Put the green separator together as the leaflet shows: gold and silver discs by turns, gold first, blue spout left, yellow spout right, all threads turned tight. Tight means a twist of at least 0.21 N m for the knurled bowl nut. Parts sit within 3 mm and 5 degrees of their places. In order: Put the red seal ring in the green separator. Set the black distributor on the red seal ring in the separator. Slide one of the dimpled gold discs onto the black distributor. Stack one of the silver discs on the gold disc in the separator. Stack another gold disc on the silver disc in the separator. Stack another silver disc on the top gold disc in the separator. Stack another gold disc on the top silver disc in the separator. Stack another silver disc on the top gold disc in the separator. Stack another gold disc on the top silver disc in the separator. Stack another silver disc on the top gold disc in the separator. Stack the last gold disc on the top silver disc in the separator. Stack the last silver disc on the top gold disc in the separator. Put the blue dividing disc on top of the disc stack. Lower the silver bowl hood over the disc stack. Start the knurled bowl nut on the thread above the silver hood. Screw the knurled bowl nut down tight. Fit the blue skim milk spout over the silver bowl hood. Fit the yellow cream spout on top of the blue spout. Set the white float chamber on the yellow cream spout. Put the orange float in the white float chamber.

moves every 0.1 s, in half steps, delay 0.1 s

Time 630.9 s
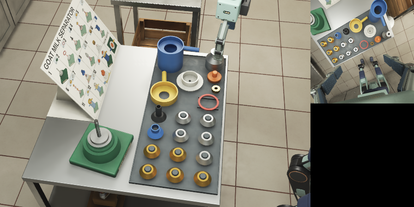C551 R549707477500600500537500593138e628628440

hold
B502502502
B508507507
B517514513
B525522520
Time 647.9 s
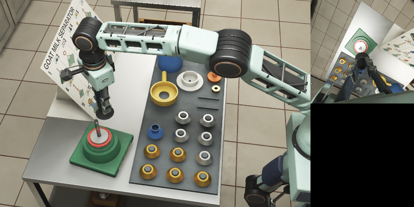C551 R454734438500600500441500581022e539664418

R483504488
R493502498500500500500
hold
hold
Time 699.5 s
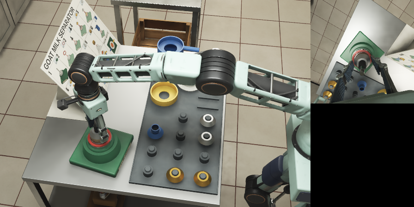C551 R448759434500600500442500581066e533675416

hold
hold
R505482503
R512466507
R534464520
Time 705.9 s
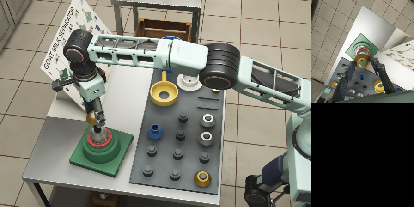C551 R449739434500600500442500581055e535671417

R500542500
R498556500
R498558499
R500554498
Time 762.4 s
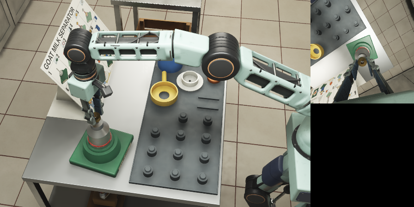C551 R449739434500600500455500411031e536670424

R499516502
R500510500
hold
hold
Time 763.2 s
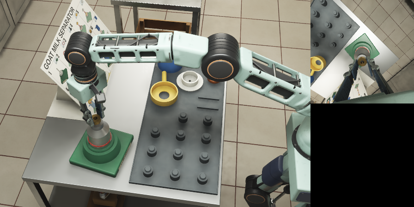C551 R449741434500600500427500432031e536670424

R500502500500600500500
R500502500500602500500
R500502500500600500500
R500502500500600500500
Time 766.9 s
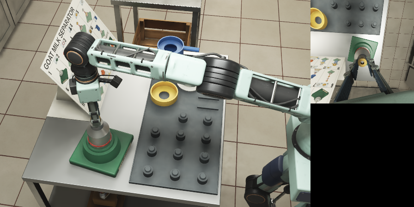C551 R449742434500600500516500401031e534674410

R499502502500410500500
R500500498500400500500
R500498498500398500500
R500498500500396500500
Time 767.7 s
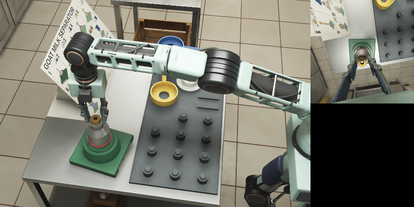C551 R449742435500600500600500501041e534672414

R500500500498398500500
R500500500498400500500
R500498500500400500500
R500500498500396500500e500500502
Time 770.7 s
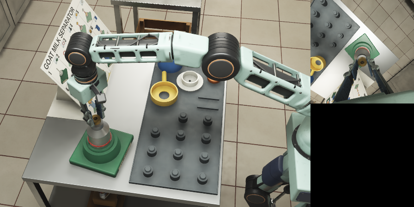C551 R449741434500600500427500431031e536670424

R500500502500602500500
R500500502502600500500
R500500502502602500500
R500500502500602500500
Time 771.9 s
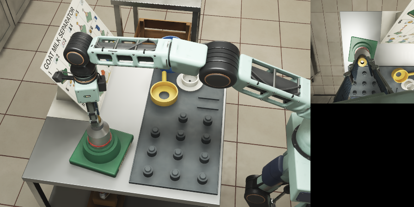C551 R448742434500600500500500600031e535671418

R504500501502600500500
R502500500500600498500
R502500500500600498500e497510486
R502500500500602500500
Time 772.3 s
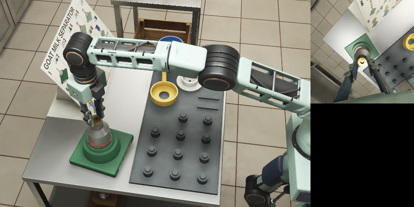C551 R449742434500600500569500572031e535672417

R502500500502602500500
R502500500502600500500
R502500501500600500500
R502500501500602500500
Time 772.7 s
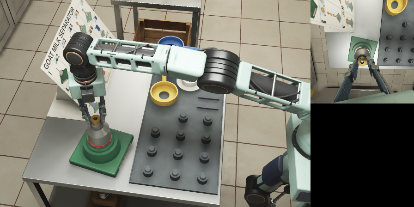C551 R449742434500600500600500504031e534673414

R502500501500602500500
R502500500502602500500
R502500500502602500500
R500500500500602500500
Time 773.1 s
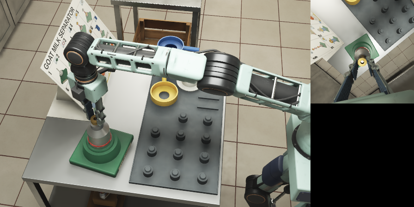C551 R449742434500600500574500433031e534673412

R500500500500594500500
R500500500500574500510
R500500500500512500500
R500500500500448500500
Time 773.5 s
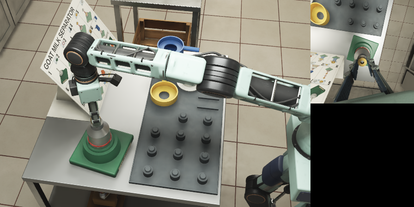C551 R449742434500600500524500403033e534674411

R500500500500414500500
R500500500500400500500e499502504
R500500502500398500500
R500500500500396500500
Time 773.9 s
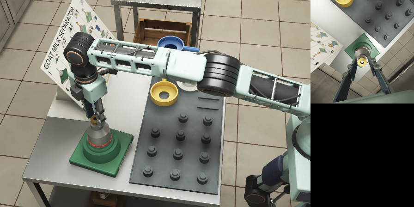C551 R449742434500600500578500438041e534673412

R500498500500396500500
R500500500500396500500
R500502500500398500500
R500500500500398500500
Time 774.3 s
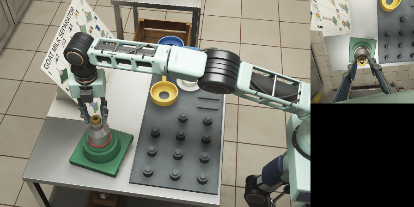C551 R449742434500600500599500512041e534672413

R500500500500398500500
R500500500500396500500
R500500500500398498500
R500500500500398498500
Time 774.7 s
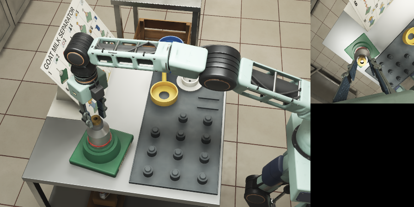C551 R449742434500600500562500578041e535671416

R500500500500398500500
R500500500500398500500
R500500500500398500500
R500502500500398500500e499496502
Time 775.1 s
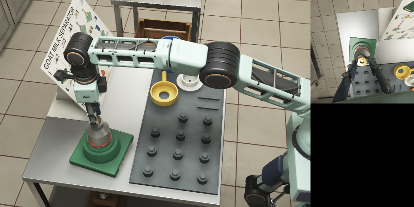C551 R449742434500600500488500599041e535671418

R500500500500398500500
R500498500500398500500
R500500500500400500500
R500500500500398500500
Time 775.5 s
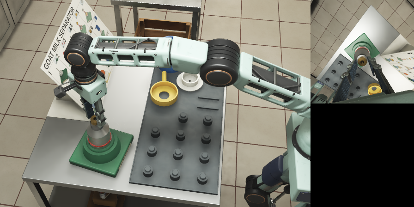C551 R449742434500600500422500563041e535671419

R500500500500396500500
R500500500500396500500
R500500500500396498500
R500498500500398498500
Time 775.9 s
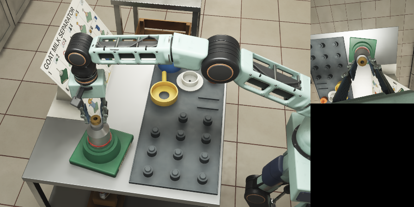C551 R449742434500600500401500488041e536670422

R500500500500400500500
R500500500498400500486
R500500500498414500500
R499500502500434500500
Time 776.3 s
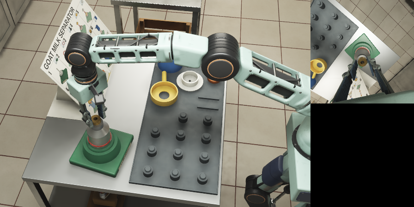C551 R449742434500600500435500424033e536670424

R500500500500464500500
hold
R500500500500498500494
hold
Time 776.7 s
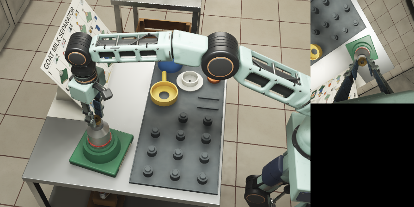C551 R449742434500600500455500411031e536671425

hold
R500500500500536500500
R500500500500572500500
R500500500502588500500
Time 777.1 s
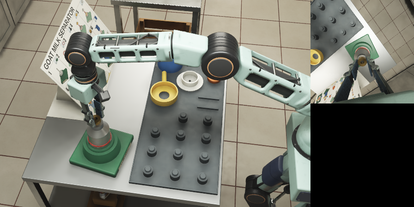C551 R449742434500600500439500421031e536671425

R500500500502596500500
R500500502500600500500e500498482
R500500502500602500500
R500500502502602500500
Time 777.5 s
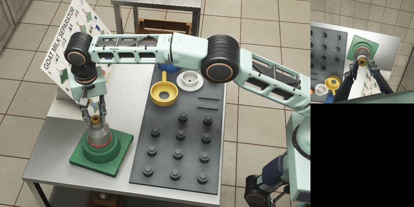C551 R449742434500600499402500482031e536670422

R502500500502602500500
R502500500502602500500
R502500500500602500500
R502500500500602500500
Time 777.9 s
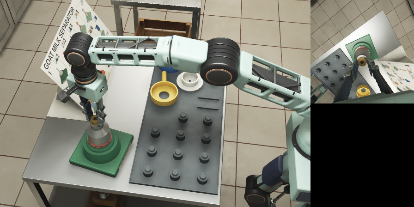C551 R449742434500600500417500556031e536670420

R500500500500600500500
R500500500500602498500
R500500500500600498500
R502500500502602500500
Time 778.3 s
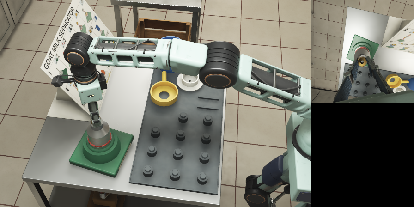C551 R449742434500600500479500598031e535671418

R502500500502602500500
R502500501500602500500
R502500501500602500500
R500500502500602500500
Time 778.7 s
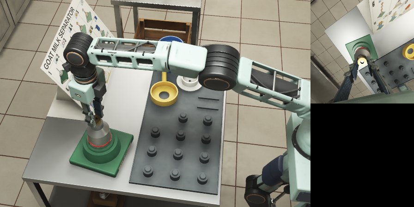C551 R449742434500600500554500584031e535672416

R500500502500600500500
R502500501502600500500
R502500501502604500500
R502500501500602500500
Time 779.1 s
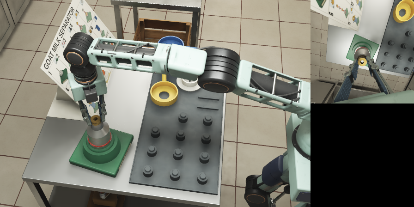C551 R449742434500600500597500523031e534672414

R502500501500602500500
R502500501502602500500
R502500501502602500500
R502500501500602500500
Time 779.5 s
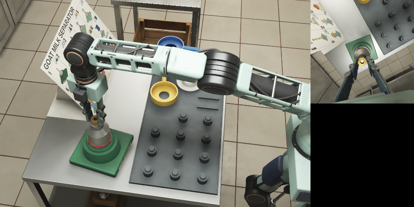C551 R449742434499600500586500448031e534672413

R502500501500600500500e495510487
R502500501501592498500
R502500501501576498510
R502500501500512500500
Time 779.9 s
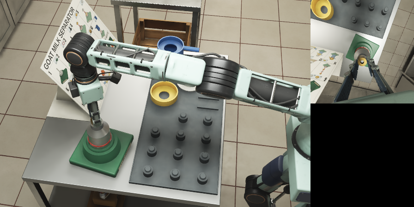C551 R449742434500600500530500405031e533674410

R500500500500448500500
R500502498500414500500
R500502500500400500500
R500498500500396500500
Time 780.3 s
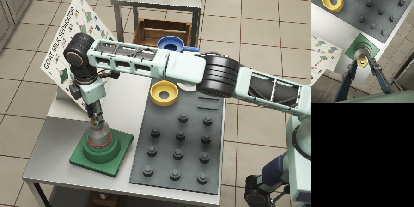C551 R449742434500600500564500424041e534674411

R500498500500396500500
R500500500500398500500
R500500500500398500500
R500500500500398498500
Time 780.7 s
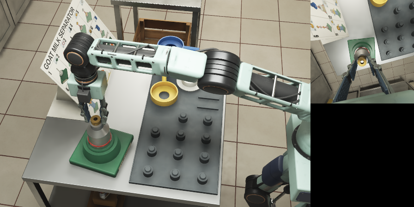C551 R449742434500600500600500492041e534673413

R500500500500398498500
R500502500498398500500
R500500500498398500500
R500498500500398500500
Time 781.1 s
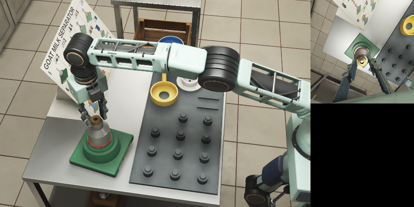C551 R449742434500600500576500565041e535672415

R500500498500398500500e500498500
R500500498500396500500
R500500500500396500500
R500500502500398500500
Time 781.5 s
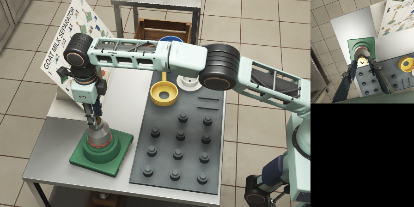C551 R449742434500600500508500600041e535672417

R500500502500398500500
R500500498500398500500
R500500498500398500500
R500500500500396500500
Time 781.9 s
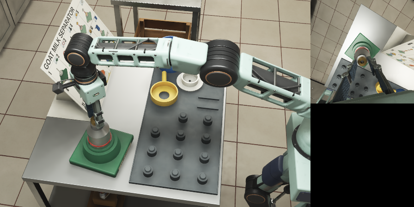C551 R449742434500600500435500576041e535671419

R500500500500398500500
R500500500500398500500
R500500500500398500500
R500500500500398500500
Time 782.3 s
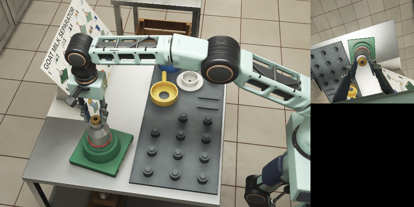C551 R449742434500600500400500509041e536670421

R500500500500398500500
R500500502500398500500
R500500500500398500486
R500500500500416500500
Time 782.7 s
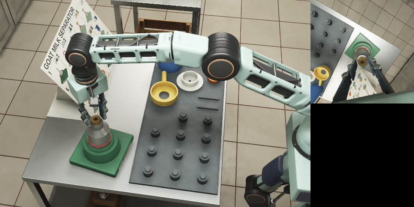C551 R449742434499600500424500435041e536670424

R500500500500436498500
R500500500500462498500
hold
R502500500500500502494
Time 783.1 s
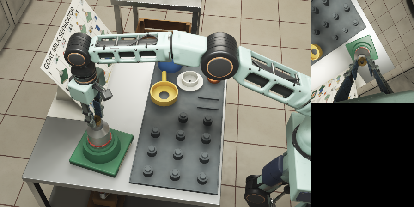C551 R449742434500600500455500411031e536671425

hold
hold
R500500500500500498500
hold
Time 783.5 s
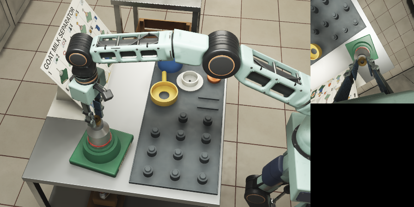C551 R449742434499600500455500411031e537670425

hold
R502500500500534500500
R502500500500570500500e500496485
R500500500500590500500
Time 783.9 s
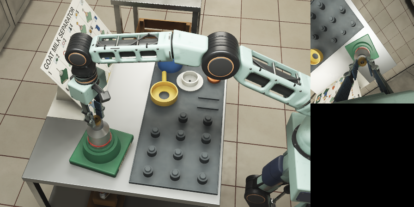C551 R449742434500600500439500421031e536670425

R500500500502596500500
R500500502502602500500
R500500502502600500500
R500500502502602500500
